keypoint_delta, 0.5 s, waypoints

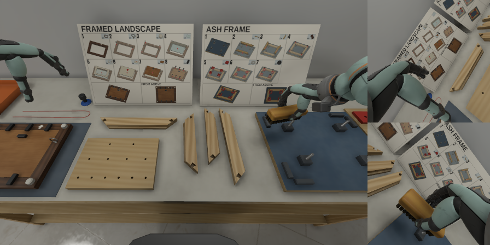R 302 335 317, 0 100 0, -20 0 98, 32, tips 13 16 105, 18 60 105, 3 61 106. L -316 224 299, 0 100 0, -30 0 -95, 81, tips 13 10 103, 18 -89 104, 3 -89 105. Base. Head 0 41. Camera 1328, 0 78 63, 100 0 0

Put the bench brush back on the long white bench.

R500500501497501514503501486t500507499i500496499m500498499 L500501501500499500500499500i500500500 B501355501
